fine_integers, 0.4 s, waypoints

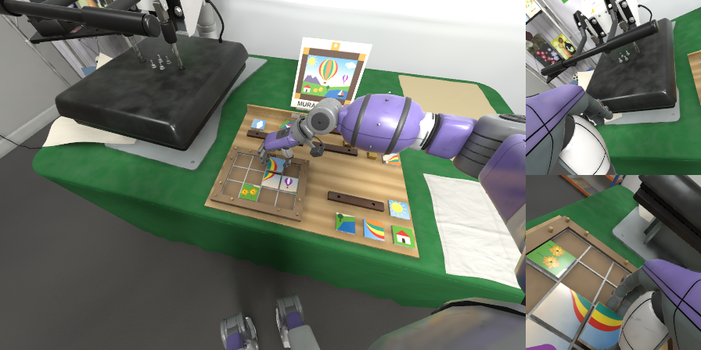R 495 -158 38, 0 0 -100, 50 87 0, 48, tips 15 12 124, 24 76 125, 6 74 125, -10 43 56. L 357 239 408, 0 0 -100, -100 0 0, 96, tips 15 12 123, 21 -106 124, 4 -106 125, -13 -107 122. Base. Head -16 57. Camera 158 -19 519, 53 -15 -84, -28 -96 0
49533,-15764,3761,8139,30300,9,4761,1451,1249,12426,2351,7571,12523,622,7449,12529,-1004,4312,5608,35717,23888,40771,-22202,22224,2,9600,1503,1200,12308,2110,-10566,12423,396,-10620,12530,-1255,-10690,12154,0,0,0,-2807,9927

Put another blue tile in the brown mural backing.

49550,-15682,3170,7608,30438,11,3393,1496,2486,12313,2328,7377,12475,557,6621,12331,-1000,4230,5659,35733,23904,40786,-22226,22213,5,9600,1503,1200,12308,2110,-10567,12423,396,-10620,12530,-1255,-10690,12154,55,26,6,-2766,9851
